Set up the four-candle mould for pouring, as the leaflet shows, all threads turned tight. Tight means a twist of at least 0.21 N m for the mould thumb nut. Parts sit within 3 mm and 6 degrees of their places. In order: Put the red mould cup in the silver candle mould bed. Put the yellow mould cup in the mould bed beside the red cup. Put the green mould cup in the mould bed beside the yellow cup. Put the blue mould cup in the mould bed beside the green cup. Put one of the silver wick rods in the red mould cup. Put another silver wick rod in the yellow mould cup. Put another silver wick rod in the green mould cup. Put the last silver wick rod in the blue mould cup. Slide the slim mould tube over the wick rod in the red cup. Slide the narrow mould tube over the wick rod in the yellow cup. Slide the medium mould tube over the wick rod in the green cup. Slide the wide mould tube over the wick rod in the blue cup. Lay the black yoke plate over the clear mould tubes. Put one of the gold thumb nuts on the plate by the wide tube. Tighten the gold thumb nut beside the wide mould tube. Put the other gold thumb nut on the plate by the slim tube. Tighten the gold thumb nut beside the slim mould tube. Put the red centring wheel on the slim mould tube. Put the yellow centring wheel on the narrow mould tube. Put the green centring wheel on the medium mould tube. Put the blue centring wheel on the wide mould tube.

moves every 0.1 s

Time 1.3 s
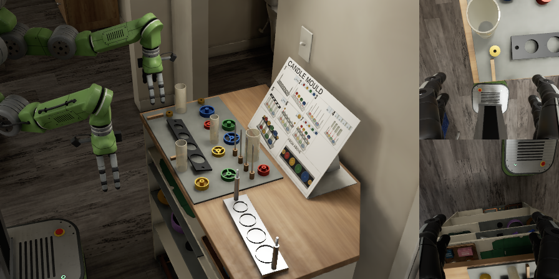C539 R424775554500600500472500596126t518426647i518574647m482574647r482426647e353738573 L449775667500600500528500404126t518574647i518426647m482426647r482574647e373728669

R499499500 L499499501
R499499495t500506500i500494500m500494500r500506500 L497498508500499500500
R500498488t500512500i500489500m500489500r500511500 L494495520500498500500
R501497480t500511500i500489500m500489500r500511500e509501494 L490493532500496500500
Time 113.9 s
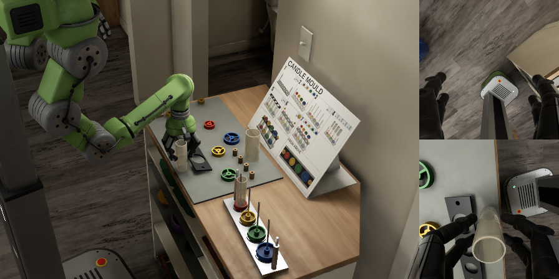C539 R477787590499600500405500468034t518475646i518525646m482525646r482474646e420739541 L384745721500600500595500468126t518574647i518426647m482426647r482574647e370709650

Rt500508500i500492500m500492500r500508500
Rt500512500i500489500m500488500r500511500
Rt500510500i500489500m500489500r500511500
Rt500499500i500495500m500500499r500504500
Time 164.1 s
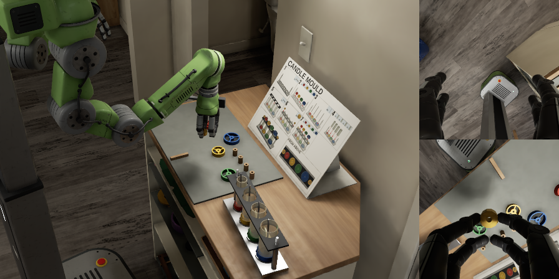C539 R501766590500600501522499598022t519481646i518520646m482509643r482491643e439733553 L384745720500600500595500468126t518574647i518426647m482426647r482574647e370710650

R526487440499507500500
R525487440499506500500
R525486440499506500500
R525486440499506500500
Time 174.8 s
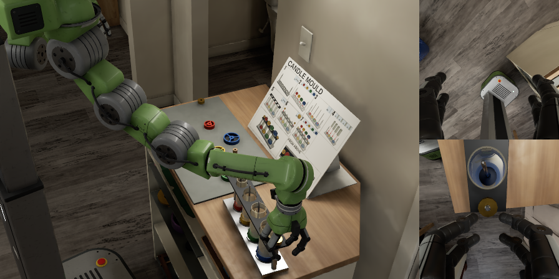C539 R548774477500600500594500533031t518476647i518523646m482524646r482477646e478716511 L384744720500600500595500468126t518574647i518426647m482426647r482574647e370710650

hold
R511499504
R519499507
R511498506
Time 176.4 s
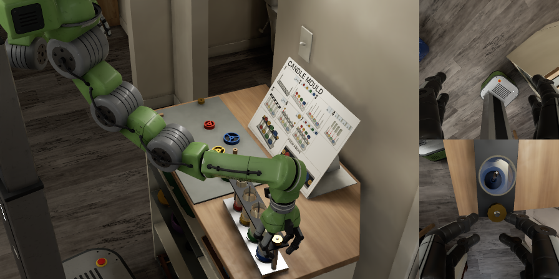C539 R544774477500600500594500533037t519477646i518530647m482524646r482477646e475720512 L384744720500600500595500468126t518574647i518426647m482426647r482574647e370710650

R493499489i500490499
R504499499i500491498
R517499507i500491498
R526498511i500495499
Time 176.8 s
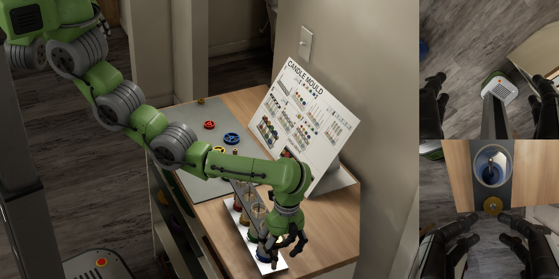C539 R547774476500600500594500533027t519477647i518520646m482524646r482477646e477717511 L384744720500600500595500468126t518574647i518426647m482426647r482574647e370710650

R526499511i500501500
R512499507i500503501
R496499505t500501500i500504501
R487499509t500503499
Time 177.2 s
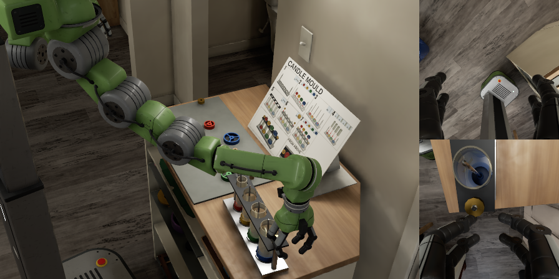C539 R552774478500600500594500533031t518476647i518522646m482524646r482477646e482713511 L385744720500600500595500468126t518574647i518426647m482426647r482574647e370710650

R486499515t500502499
R489499521t501503499
R492499522
R485499512t501508498
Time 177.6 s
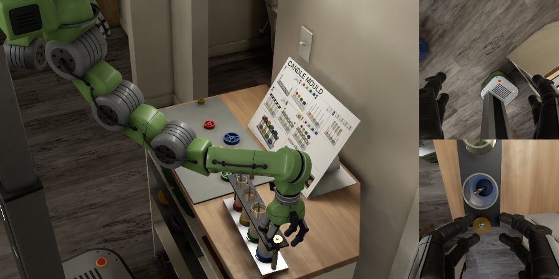C539 R547774485501600500594499534033t518474647i518523647m482524646r482477646e477719515 L384744720500600500595500468126t518574647i518426647m482426647r482574647e370710650

R476500496t501509498
R483501486t500502500
R498499483t500498501
R503499481
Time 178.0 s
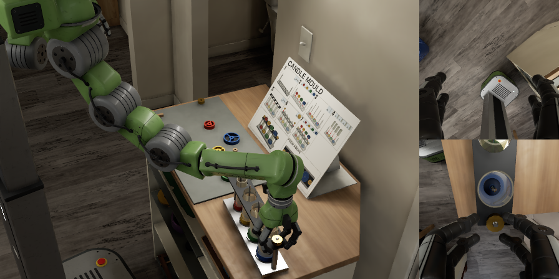C539 R543774481501600501594499533035t519478646i518528648m482524646r482477646e474722514 L384745721500600500595500468126t518574647i518426647m482426647r482574647e370710650

R501499480
R495500484i500493498
R493499489i500490498
R504499499i500490498
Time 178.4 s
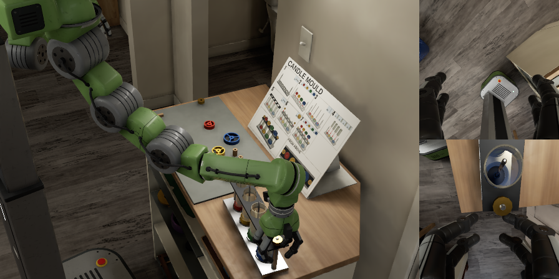C539 R543774475500600500594500533033t519477647i518526647m482524646r482477646e475719511 L384744720500600500595500468126t518574647i518426647m482426647r482574647e370710650

R517499507i500490498
R526498511
R525499510i500501500
R512499507i500504501
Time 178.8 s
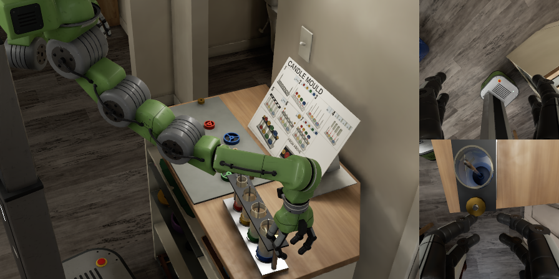C539 R553774478500600500594500533030t518474647i518520646m482524646r482477646e482712511 L384745720500600500595500468126t518574647i518426647m482426647r482574647e370710650

R496499505
R487499509
R486499515t501502499
R489499521
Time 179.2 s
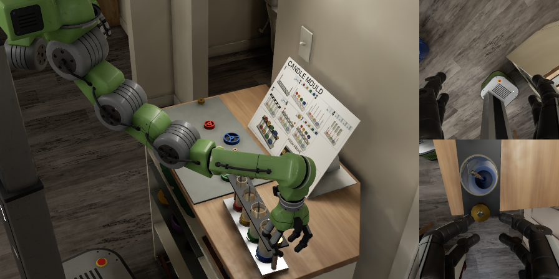C539 R549774481500600500594500534036t518471647i518523646m482524646r482477646e479716513 L384744720500600500595500468126t518574647i518426647m482426647r482574647e370710650

R492499522t501506499
R485499511t501509498
R476500496t500509498
R483501486t500502500
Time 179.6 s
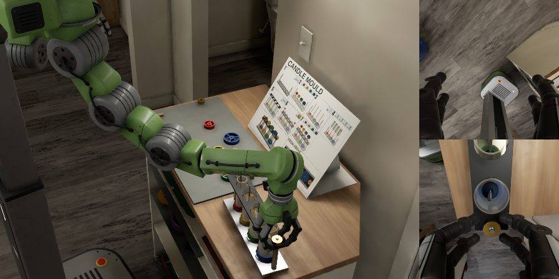C539 R542774484501600500594499533027t519480646i518523646m482524646r482477646e473722516 L384745721500600499595500468126t518574647i518426647m482426647r482574647e370710650

R497500484t500498501
R503499488t500497501
hold
Ri500494499
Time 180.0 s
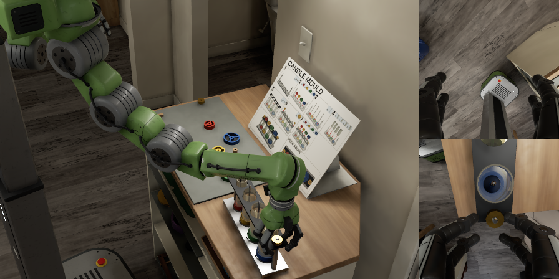C539 R544774480500600501594499533036t519477647i518529647m482524646r482477646e474721514 L384744720500600500595500468126t518574647i518426647m482426647r482574647e370710650

Ri500493499
Ri500492498
R497499498i500491498
R497500491i500490498
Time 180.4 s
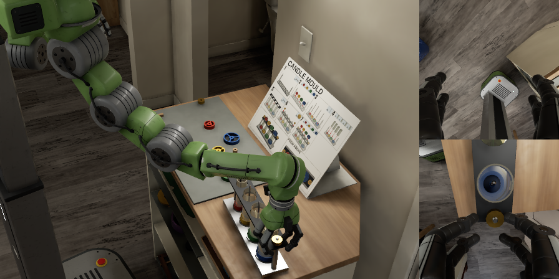C539 R544774480500600500594499533036t519477647i518529647m482524646r482477646e474721513 L384745720500600500595500468126t518574647i518426647m482426647r482574647e370710650

R497500485i500489498
R494500484i500487497
R492500489i500486497
R503499498i500486496
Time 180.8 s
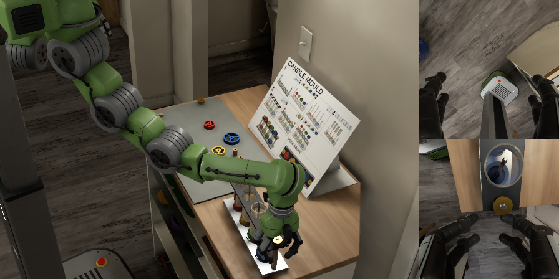C539 R543774474500600500594500533030t519477647i518523646m482524646r482477646e474720511 L384744720500600500595500468126t518574647i518426647m482426647r482574647e370710650

R517499507i500488497
R526498512i500494498
R525499512i500504501
R512499507i500508502
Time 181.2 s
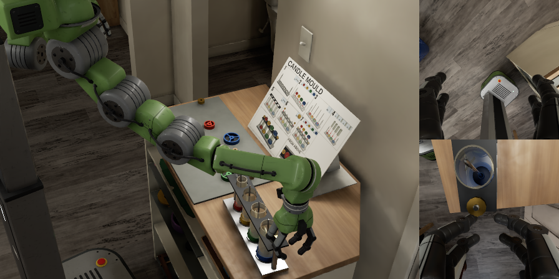C539 R552774478500600500594500533026t518474647i518517645m482524646r482477646e482712511 L384745720500600500595500468126t518574647i518426647m482426647r482574647e370710650

R496499504i500508502
R487499508
R486499514t500502499
R489499521t501502499
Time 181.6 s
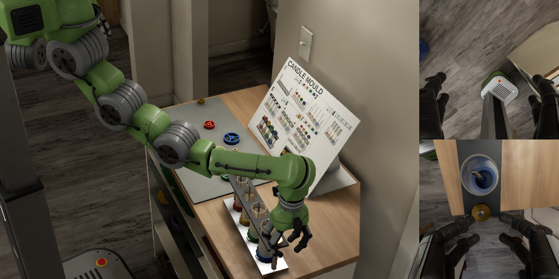C539 R549774480501600500594500533035t517472647i518523646m482524646r482477646e479717513 L384744720500600500595500468126t518574647i518426647m482426647r482574647e370710650

R492499522t501505498
R485499511t501507498
R476500496t501507498
R483501487t500502500
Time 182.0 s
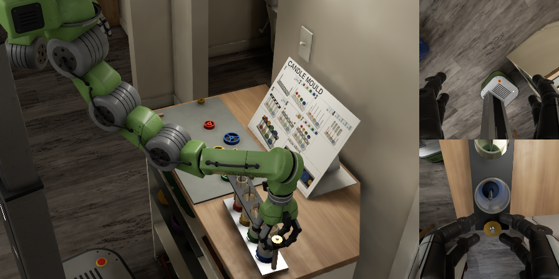C539 R542774484501600500594499533029t519479645i518523646m482524646r482477646e473722516 L384745721500600499595500468126t518574647i518426647m482426647r482574647e370710650

R498499483t500499501
R503499481
R501499479t500498501
R495500483i500492499
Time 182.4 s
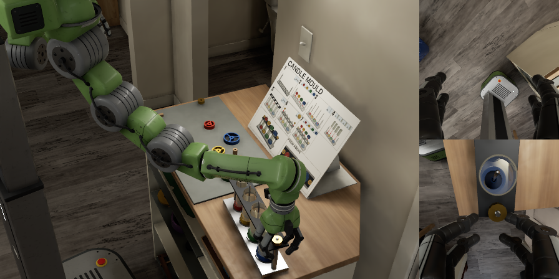C539 R544774477500600500594500533037t519477647i518530647m482524646r482477646e475720512 L384745720500600500595500468126t518574647i518426647m482426647r482574647e370710650

R493499489i500490499
R503499499i500490499
R517499507i500491498
R527498511
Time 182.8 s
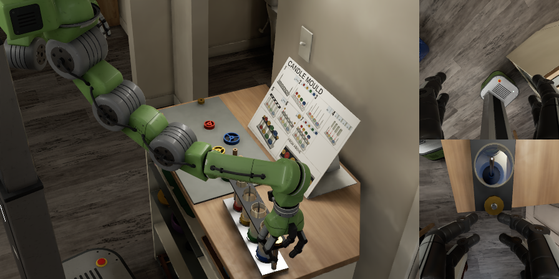C539 R547774476500600500594500533027t519476647i518519646m482524646r482477646e477717510 L384744720500600500595500468126t518574647i518426647m482426647r482574647e370710650

R526499511i500501500
R512499507i500504501
R496499504
R487499508t500503499
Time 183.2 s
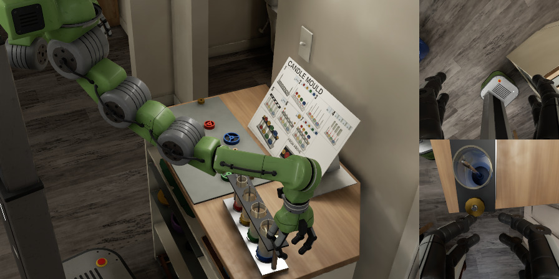C539 R551774478500600500594500533031t518476647i518522646m482524646r482477646e482713511 L385744720500600500595500468126t518574647i518426647m482426647r482574647e370710650

R486499515t500503499
R489499521i500501500
R492499522
R485499511t502508498
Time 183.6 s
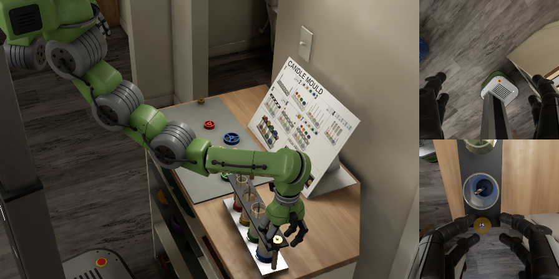C539 R547774485501600500594499534032t518475647i518523647m482524646r482477646e477719515 L384744720500600500595500468126t518574647i518426647m482426647r482574647e370710650

R477500496t501508498
R483501486t500501500
R497500483t500498501
R503499481
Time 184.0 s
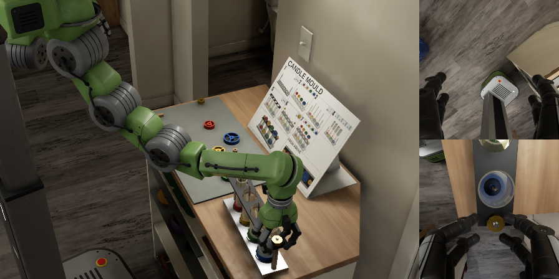C539 R543774481501600500594499534035t519478646i518529648m482524646r482477646e473722514 L384745721500600500595500468126t518574647i518426647m482426647r482574647e370710650

R501499479
R496500483i500492498
R493500489i500490498
R503499499i500490498
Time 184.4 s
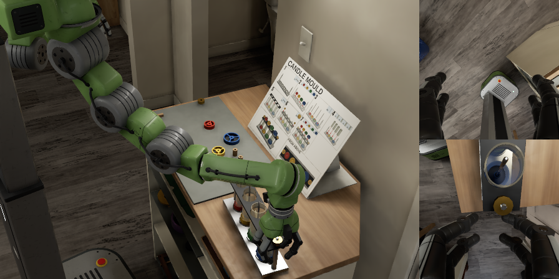C539 R543775474500600500594500533032t519477647i518525647m482524646r482477646e474720511 L384744720500600500595500468126t518574647i518426647m482426647r482574647e370710650

R517498507i500491498
R527498511i500495499
R526499511i500501501
R512499507i500504501
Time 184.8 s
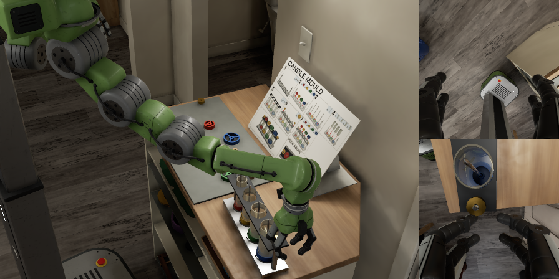C539 R553774478500600500594500533029t519474647i518520646m482524646r482477646e482712511 L384745720500600500595500468126t518574647i518426647m482426647r482574647e370710650

R496499505i500504501
R487499508t500503499
R486499513
R490499513
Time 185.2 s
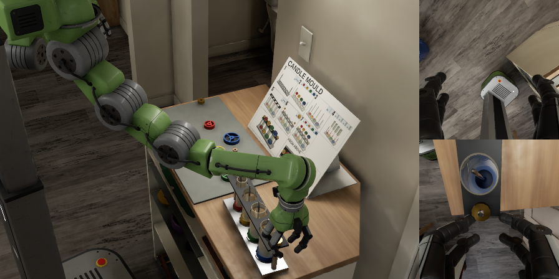C539 R549774480501600500594500534034t518473647i518523646m482524646r482477646e479717513 L384744720500600500595500468126t518574647i518426647m482426647r482574647e370710650

R495499510t501504499
Rt501506498
Rt501507498
Rt501509498
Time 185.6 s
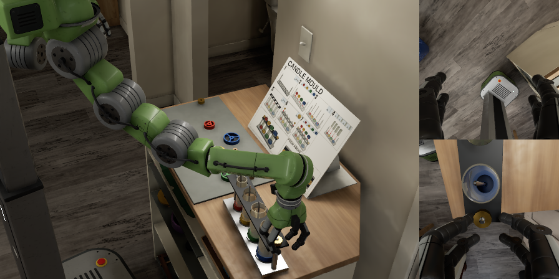C539 R548774482500600500594500534036t518471647i518523646m482524646r482477646e478718514 L384745720500600500595500468126t518574647i518426647m482426647r482574647e370710650

Rt501510498
R500499502t500511498
R500499509t500512497
R498499515t500512497
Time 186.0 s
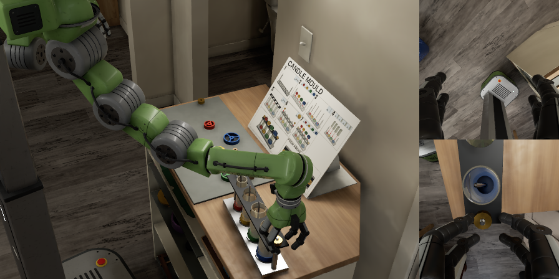C539 R548775483500600500594500533034t519472647i518523646m482524646r482477646e478718514 L384744720500600500595500468126t518574647i518426647m482426647r482574647e370710650

R487499509t500513497
R477499497t500512497
R484500487
R497500484t500495501
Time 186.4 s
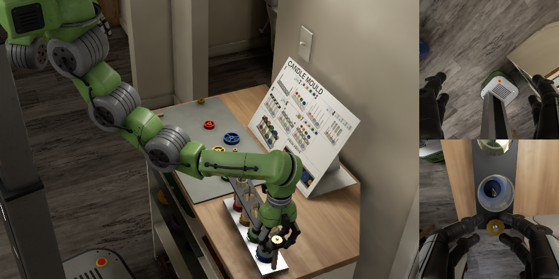C539 R543775483501600500594499533024t519485644i518525647m482524646r482477646e473723515 L384745721500600500595500468126t518574647i518426647m482426647r482574647e370710650

R503498481t500492502
R501499480t500493502
R496500482i500493498
R493500488i500491498
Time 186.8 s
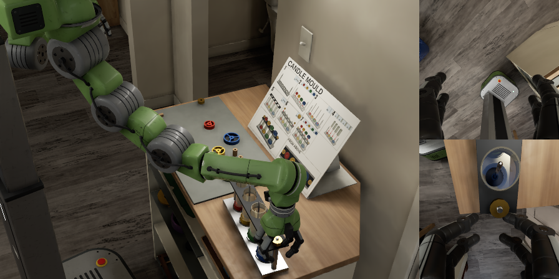C539 R543775475500600500594500533034t519477646i518528647m482524646r482477646e475719511 L384744720500600500595500468126t518574647i518426647m482426647r482574647e370710650

R503499499i500491498
R518498507
R526498511
R526499511i500502500
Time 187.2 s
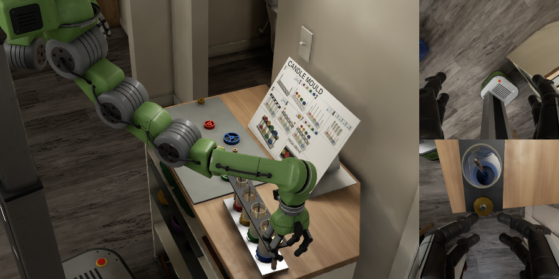C539 R551775478500600500594500533027t519477646i518520646m482524646r482477646e480714511 L384745720500600500595500468126t518574647i518426647m482426647r482574647e370710650

R511499507t500499500i500503501
R496499505t500501500
R487499508
R485499515t500502500
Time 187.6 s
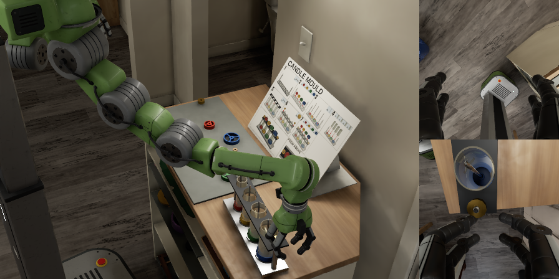C539 R551775479501600500594500533033t517474647i518523646m482524646r482477646e481715512 L385744720500600500595500468126t518574647i518426647m482426647r482574647e370710650

R489499521
R492500522
R485499512t502508498
R476500497t501509497
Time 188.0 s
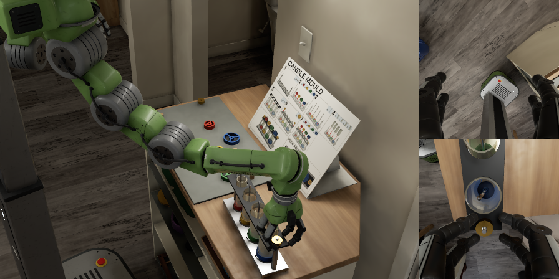C539 R545774485501600500594499534030t519477646i518523646m482524646r482477646e476721516 L384745721500600500595500468126t518574647i518426647m482426647r482574647e370710650

R484500486t500502499
R498500483t500499500
R503499481t500498501
R500499480t500498501
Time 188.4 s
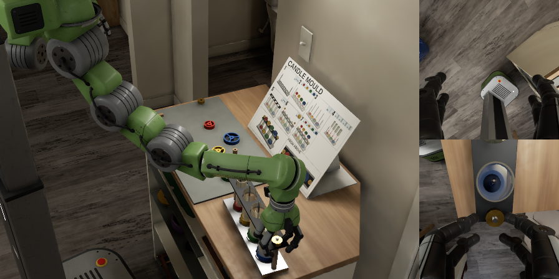C539 R544775479500600500594499533036t519477646i518529648m482524646r482477646e475721513 L384744720500600500595500468126t518574647i518426647m482426647r482574647e370710650

R495499483i500494498
R493500490i500492498
R504499499i500492499
R517498507
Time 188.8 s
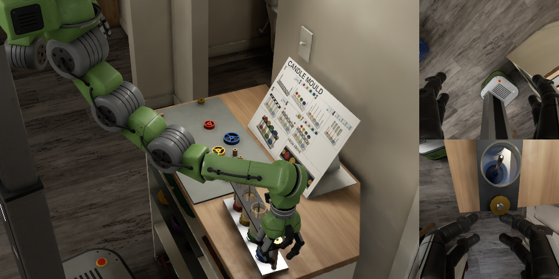C539 R545775475500600500594500533030t519476647i518522646m482524646r482477646e476719511 L384744720500600500595500468126t518574647i518426647m482426647r482574647e370710650

R526498511
R525499510i500501500
R512499507i500503500
R496499505
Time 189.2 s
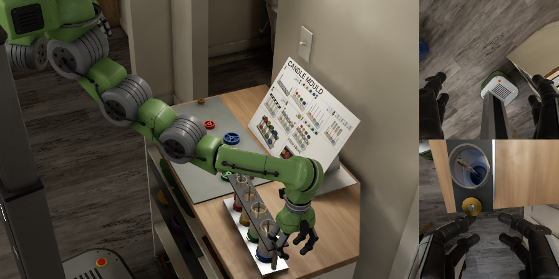C539 R553775478500600500594500533033t518473647i518522646m482524646r482477646e483711511 L385744720500600500595500468126t518574647i518426647m482426647r482574647e370710650

R487499508t500504499
R485499513500499500500t501503499
R485499512500493500500t501502499
R487499509501485500500
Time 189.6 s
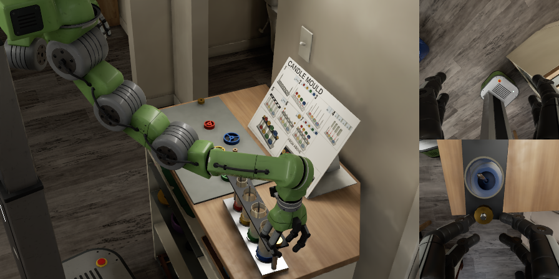C539 R548775481501600500591500540033t518475647i518523646m482524646r482477646e478718513 L384744720500600500595500468126t518574647i518426647m482426647r482574647e370710650

R494499505500476500500t502505499
R500499503500472501500
R501500501501481501500
hold
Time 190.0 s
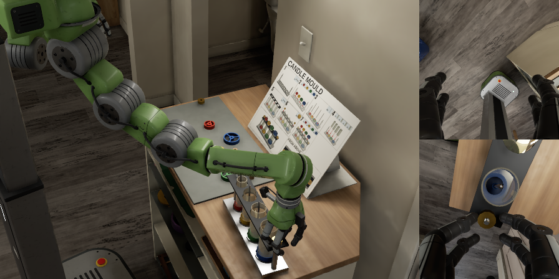C539 R548775483500600500575500566030t520477646i518524646m482524646r482477646e478718514 L384745721500600500595500468126t518574647i518426647m482426647r482574647e370710650

hold
Rt499501499
Rt499501500
Rt499500500
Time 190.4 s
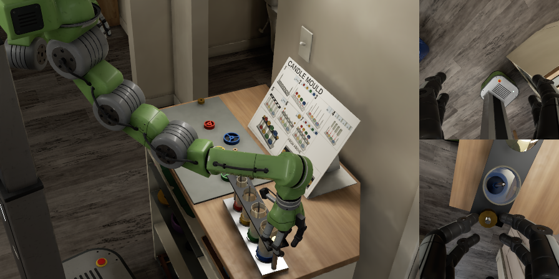C539 R548775482500600500575500566030t519478646i518524646m482524646r482477646e478718514 L384744720500600500595500468126t518574647i518426647m482426647r482574647e370710650

Rt499502500i500498500m500498500r500502500
Rt500499500i500492500m500492500r500508500
Rt500502499i500496499m500496499r500504499
Rt500512496i500485494m500485494r500515494
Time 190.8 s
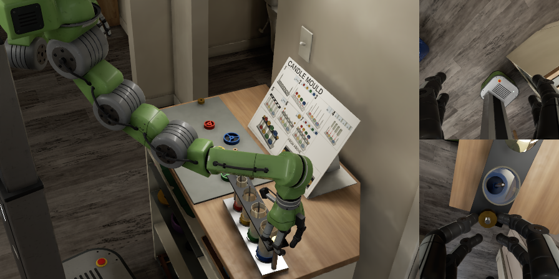C539 R548775482500600500575500566025t518478646i518519646m482518646r482482646e478718514 L384744720500600500595500468126t518574647i518426647m482426647r482574647e370710650

Rt500522491i500472486m500473486r500527486
R498498500t500528486i500464479m500467480r500533480
Rm500478487r500522487
Rt500529486i500462478m500477487r500523487
hold
Rr500523486
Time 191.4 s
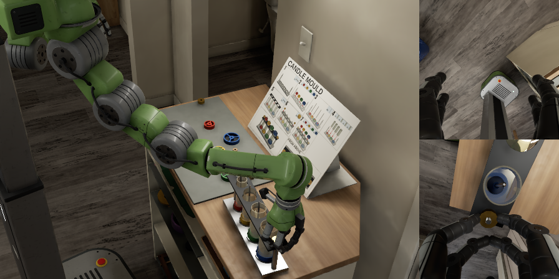C539 R547775482500600500575500566020t519482645i518518645m482505640r482495641e477718514 L384744720500600500595500468126t518574647i518426647m482426647r482574647e370710650

hold
R498498500500506500500
R497498499500512500500
R497498499500514500500
